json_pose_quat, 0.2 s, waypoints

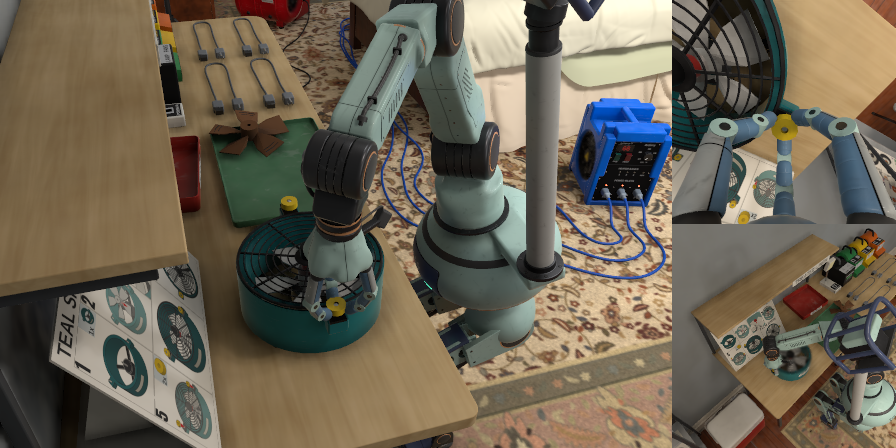R 352 366 119, 0 -5 -100, 1 100 -5, 22, tips 0 -18 146, 17 8 146, -17 10 146. Base. Camera 529 974 772, -22 -75 -62, -96 27 1
{"arm": {"position": [0.352, 0.366, 0.119], "rotation": [0.001, -0.005, -1.000, 0.025], "gripper": 0.022, "thumb": [0.000, -0.018, 0.146], "index": [0.017, 0.008, 0.146], "middle": [-0.017, 0.010, 0.146]}, "base": [0.000, 0.000, 0.000]}

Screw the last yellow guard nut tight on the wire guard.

{"arm": {"position": [0.353, 0.367, 0.121], "rotation": [0.004, -0.260, -0.965, 0.021], "gripper": 0.007, "thumb": [0.000, 0.002, 0.135], "index": [-0.009, -0.003, 0.129], "middle": [0.006, -0.006, 0.130]}}
